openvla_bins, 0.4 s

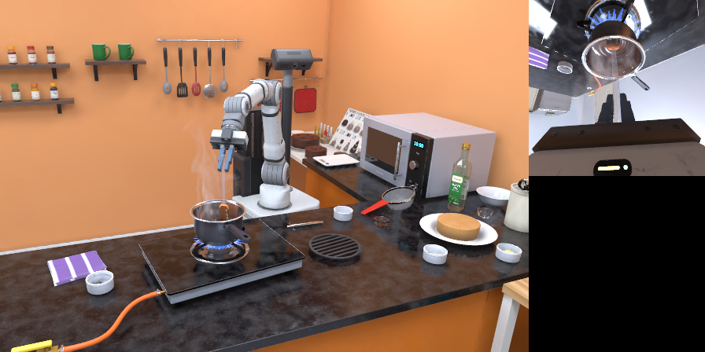R -126 -27 1361, -15 89 -42, 98 8 -18, 11. Base. Camera 740, 2 -94 -33

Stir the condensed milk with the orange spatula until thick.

117 144 84 128 128 128 0 128 128 128
